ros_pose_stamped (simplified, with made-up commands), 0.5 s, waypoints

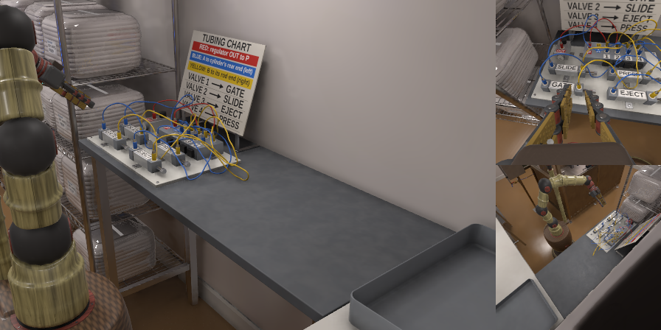R 326 517 197, 72 16 -67, 22 -98 0, 24. Camera -170 -1027 635, 54 75 -39, 81 -59 0
pose: {position: {x: 0.3258, y: 0.5165, z: 0.1970}, orientation: {x: -0.909, y: -0.103, z: -0.401, w: 0.043}}
gripper: {position: 0.0240}

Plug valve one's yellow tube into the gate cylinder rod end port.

pose: {position: {x: 0.3162, y: 0.5151, z: 0.2089}, orientation: {x: -0.913, y: -0.103, z: -0.392, w: 0.041}}
